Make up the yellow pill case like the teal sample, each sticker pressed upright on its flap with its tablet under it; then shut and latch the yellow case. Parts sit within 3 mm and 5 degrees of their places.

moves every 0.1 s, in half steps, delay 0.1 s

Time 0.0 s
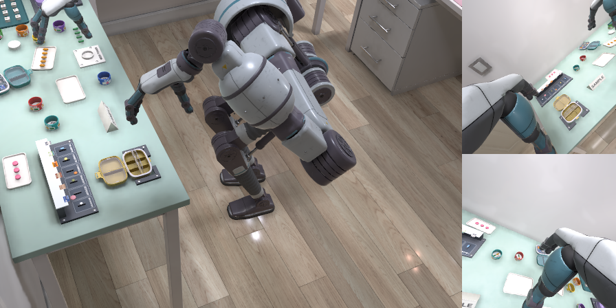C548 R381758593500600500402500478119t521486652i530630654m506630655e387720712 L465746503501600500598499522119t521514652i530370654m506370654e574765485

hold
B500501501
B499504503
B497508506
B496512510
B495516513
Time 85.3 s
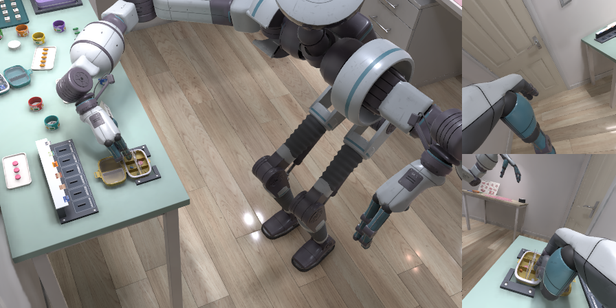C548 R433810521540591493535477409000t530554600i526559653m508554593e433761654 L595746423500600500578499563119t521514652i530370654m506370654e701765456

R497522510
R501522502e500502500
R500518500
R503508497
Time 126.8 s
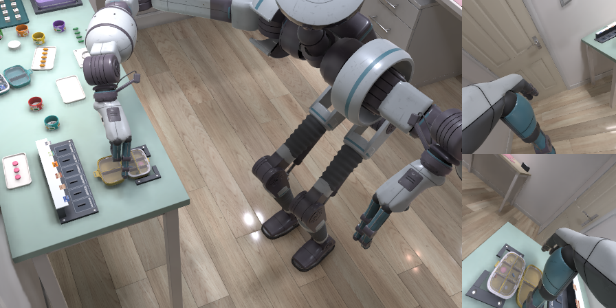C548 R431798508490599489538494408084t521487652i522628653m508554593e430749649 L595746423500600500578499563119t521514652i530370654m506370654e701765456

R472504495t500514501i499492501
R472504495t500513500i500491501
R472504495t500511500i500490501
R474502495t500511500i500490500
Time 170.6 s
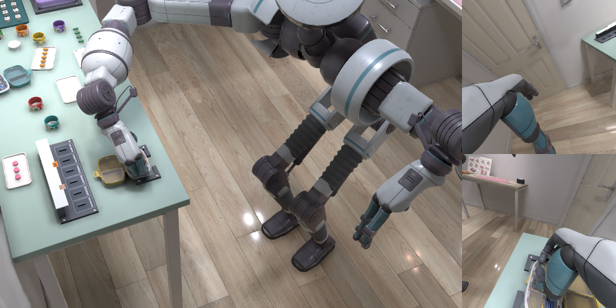C548 R448814511533594510531499405001t524543633i527574636m509554593e428757641 L595746423500600500578499563119t521514652i530370654m506370654e701765456

hold
hold
hold
R500500500500502500500
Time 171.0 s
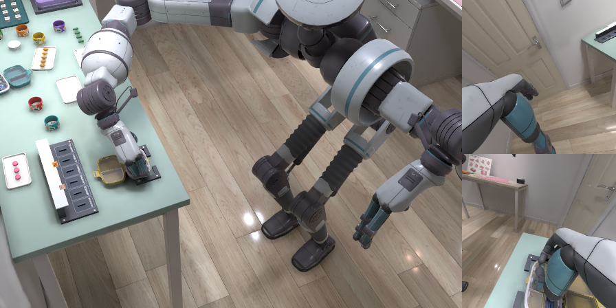C548 R448814511533594510531499405001t524542633i527574636m509554593e428757641 L595746423500600500578499563119t521514652i530370654m506370654e701765456

R502500501502504501500
R502500501502506501500
R500498500502506501500
Re499490502
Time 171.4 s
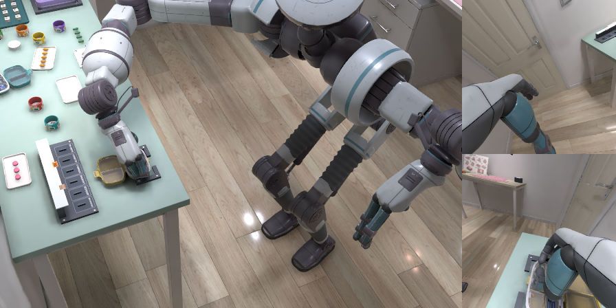C548 R448814511533594510528500404001t524542633i527574636m509554593e429757642 L595746423500600500578499563119t521514652i530370654m506370654e701765456

hold
R500500500
hold
hold
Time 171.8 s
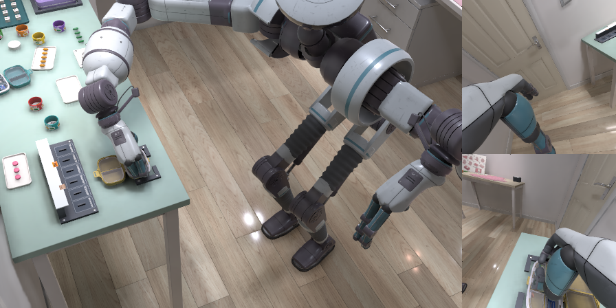C548 R448814511533594510528500404001t524542633i527574636m509554593e428756642 L595746423500600500578499563119t521514652i530370654m506370654e701765456

hold
Rt500497500i499503500
Rt500494500i499506500
hold
hold
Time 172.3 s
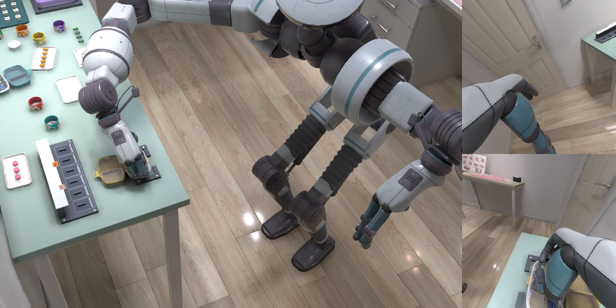C548 R448814511533594510528500404008t524538633i526578636m509554593e429756642 L595746423500600500578499563119t521514652i530370654m506370654e701765456

hold
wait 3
R502488501
R500478500
R491472496497500503500
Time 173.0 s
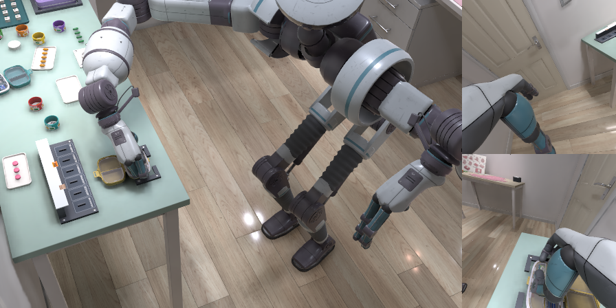C548 R448812511533594510528500404010t524537633i526580636m509554593e428755642 L595746423500600500578499563119t521514652i530370654m506370654e701765456

R478478490496498509500
R454480479492496516500
R432480468489496524500e494484482
R417480461487494527500e494486476
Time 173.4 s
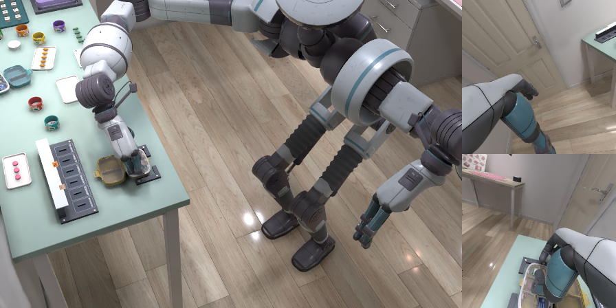C548 R441808508525597506529498404010t524537633i526580636m509554593e428753640 L595746423500600500578499563119t521514652i530370654m506370654e701765456

R412480458485494531500e494484476
R409480459485494531500
R410480458485494531500
R409482459485494531500
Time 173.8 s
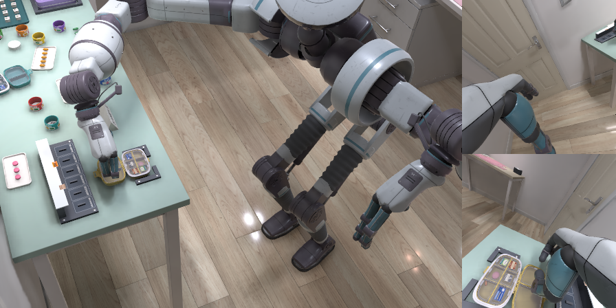C548 R423804499505600497534496406010t524537633i526580636m509554593e427751634 L595746423501600500578499563119t521514652i530370654m506370654e701765456

R411486462487496527500e496498474
R414492465491498518500e495494465
R419496470e496498462
R438502477e497504464
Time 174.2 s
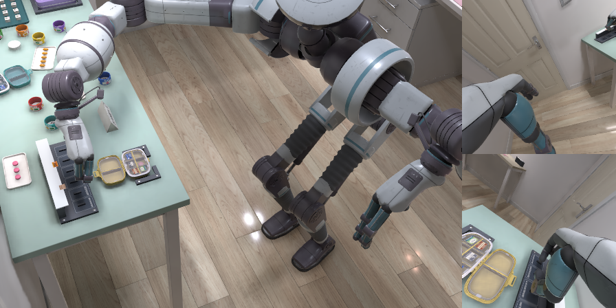C548 R404801492490599490537494407010t524537633i526580636m509554593e426751627 L595746423501600500578499563119t521514652i530370654m506370654e701765456

R458502485e498504475
R483502493499500502500
hold
hold
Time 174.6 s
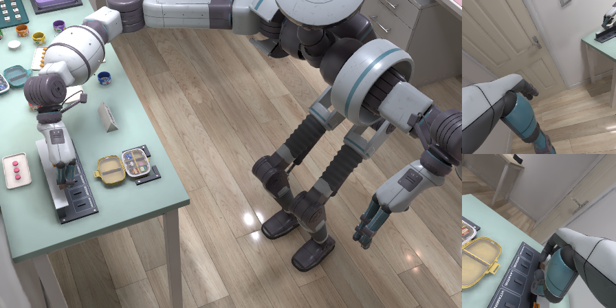C548 R397802489490599490537494407010t524537633i526580636m509554593e425752624 L595746423501600500578499563119t521514652i530370654m506370654e701765456

R499500502
hold
hold
hold
R505506489t500503500i500498500
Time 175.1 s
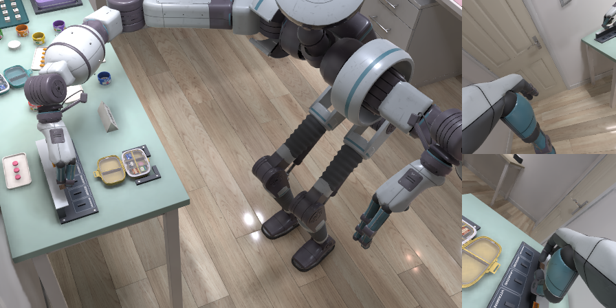C548 R397802489489599489537494407010t524537633i526580636m509554593e425752624 L595746423500600500578499563119t521514652i530370654m506370654e701765456

R506512477i500498499
R503518474500498500500t501506498i501495497m500500497
R495518480t500499500i500499500m499500500
R491514487t500502499i500496499m500500498
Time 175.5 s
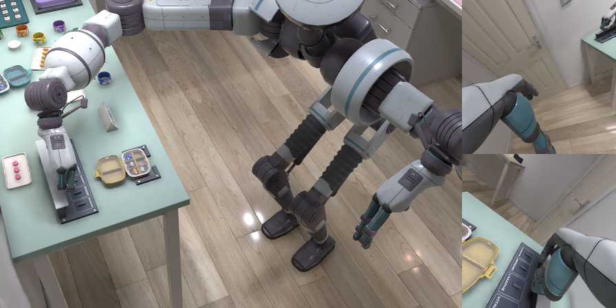C548 R397805485490599489538494408004t525541632i527576634m509554591e425753620 L595746423500600500578499563119t521514652i530370654m506370654e701765456

R491510494t500505498i501494498m500500496
Rt500499501i500500501m500500501
R498502499t500498501
Ri499505503m500500503
